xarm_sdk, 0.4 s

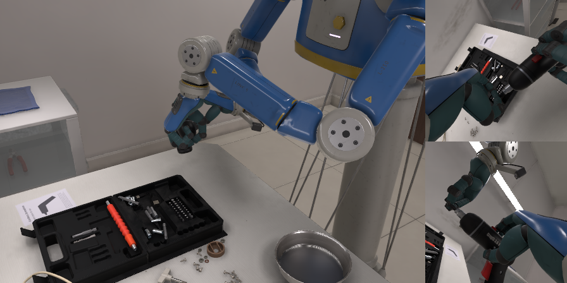R 458 -120 179, 84 -11 -53, 52 -7 85, 38, tips 16 19 124, 21 72 125, 4 72 125. L 475 9 170, -42 5 -91, -90 12 43, 0, tips 19 -39 106, 19 -52 108, 7 -45 63. Base. Camera 758 751 620, -35 -80 -48, -91 40 0
right.set_servo_cartesian([457.6, -120.4, 178.6, 121.8, -0.1, 82.1])
right.set_gripper_position(339)
right.move_thumb(15.8, 18.8, 124.4)
right.move_index(21.3, 71.9, 125.1)
right.move_middle(4.0, 72.2, 125.2)
left.set_servo_cartesian([474.8, 8.8, 170.4, 154.8, -0.2, -97.7])
left.set_gripper_position(0)
left.move_thumb(18.8, -39.4, 105.9)
left.move_index(19.3, -51.9, 107.6)
left.move_middle(6.6, -45.2, 62.8)
base.move(0.0, 0.0, 0.0)

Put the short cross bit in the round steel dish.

right.set_servo_cartesian([457.1, -120.3, 179.3, 121.8, -0.1, 82.1])
right.set_gripper_position(208)
right.move_thumb(16.4, 47.8, 116.4)
right.move_index(20.3, 54.3, 120.2)
right.move_middle(4.2, 62.9, 122.4)
left.set_servo_cartesian([476.3, 19.5, 170.6, 154.8, -0.3, -97.7])
left.set_gripper_position(1)
left.move_thumb(18.7, -47.4, 100.9)
left.move_index(21.2, -42.8, 102.5)
left.move_middle(6.6, -45.7, 61.3)
base.move(0.0, -0.1, 0.0)
